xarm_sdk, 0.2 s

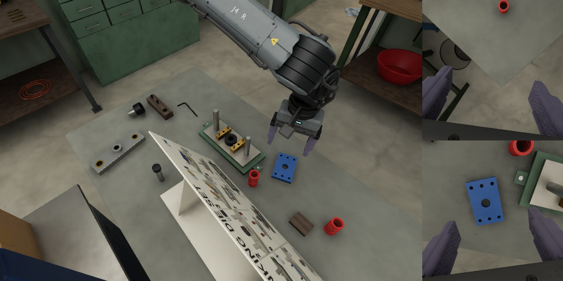R 264 -246 126, 3 -3 -100, -35 -94 2, 84. L 452 -9 308, 9 -13 -99, -97 20 -11, 94. Base. Camera 643 -398 627, -60 -9 -79, -8 100 -5
right.set_servo_cartesian([264.0, -246.1, 125.7, 178.8, -2.2, -20.6])
right.set_gripper_position(758)
left.set_servo_cartesian([452.3, -8.8, 307.8, -173.6, -6.5, -102.2])
left.set_gripper_position(850)
base.move(0.0, 0.0, 0.0)

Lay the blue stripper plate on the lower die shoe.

right.set_servo_cartesian([264.3, -234.0, 84.7, 179.9, -0.3, -19.7])
left.set_servo_cartesian([452.2, -9.0, 307.8, -173.6, -6.5, -102.3])
